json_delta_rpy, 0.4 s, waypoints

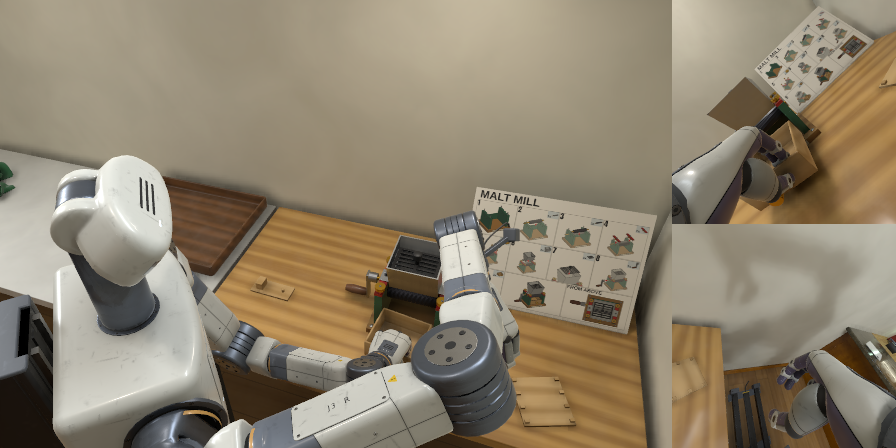R 586 -120 1026, 0 0 -100, 6 -100 0, 35, tips 15 22 125, 24 72 125, 6 72 126, -10 41 66, -21 39 60. L 524 76 793, 26 29 -92, -73 -57 -38, 1, tips 15 -39 124, 24 -54 125, 7 -54 125, -10 -43 56, -22 -42 50. Base. Camera 139 -543 1780, 29 72 -63, 92 -39 -3

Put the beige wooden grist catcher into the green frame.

{"right": {"position": {"x": -0.7, "y": 0.4, "z": 0.4}, "thumb": {"thumb_x": 0.1, "thumb_y": -0.2, "thumb_z": 0.0}, "index": {"index_x": 0.0, "index_y": 0.2, "index_z": 0.2}, "middle": {"middle_x": 0.0, "middle_y": 0.4, "middle_z": 0.0}, "ring": {"ring_x": 0.0, "ring_y": 0.1, "ring_z": -0.5}, "little": {"little_x": -0.1, "little_y": 0.4, "little_z": -0.4}}, "left": {"position": {"x": 4.2, "y": 4.7, "z": 0.0}, "rotation": {"roll": -0.1, "pitch": 0.0, "yaw": 1.8}, "grip": 0.00, "thumb": {"thumb_x": 0.2, "thumb_y": -16.4, "thumb_z": -5.9}, "index": {"index_x": -1.9, "index_y": 7.1, "index_z": -3.0}, "middle": {"middle_x": -2.3, "middle_y": 12.0, "middle_z": -7.0}, "ring": {"ring_x": -0.1, "ring_y": -0.2, "ring_z": 0.0}, "little": {"little_x": 0.4, "little_y": 0.0, "little_z": -0.1}}, "base": {"forward": 0.0, "left": -0.1, "turn_left": 0.0}}
